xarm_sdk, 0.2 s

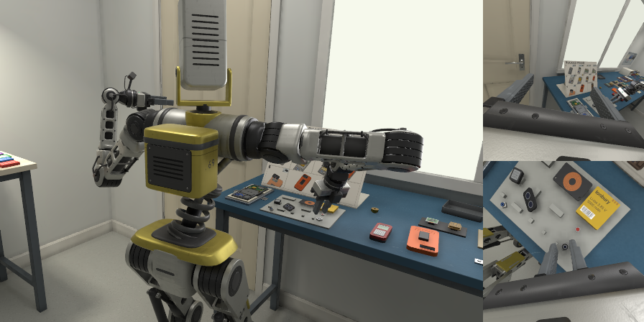R 309 -301 45, 28 31 -91, 74 -68 0, 24. L 318 342 362, 77 -64 -7, -64 -77 -1, 110. Base. Camera -806 -523 500, 87 41 -26, 44 -90 4
right.set_servo_cartesian([309.1, -301.1, 45.0, -180.0, -24.9, 47.4])
right.set_gripper_position(185)
left.set_servo_cartesian([317.9, 341.7, 361.5, -170.7, -86.0, -49.1])
left.set_gripper_position(850)
base.move(0.0, 0.0, 0.0)

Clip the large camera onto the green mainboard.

right.set_servo_cartesian([309.3, -301.1, 42.3, -180.0, -24.7, 47.4])
left.set_servo_cartesian([317.8, 341.7, 361.4, -170.7, -85.9, -49.1])
base.move(-0.1, 0.0, 0.0)
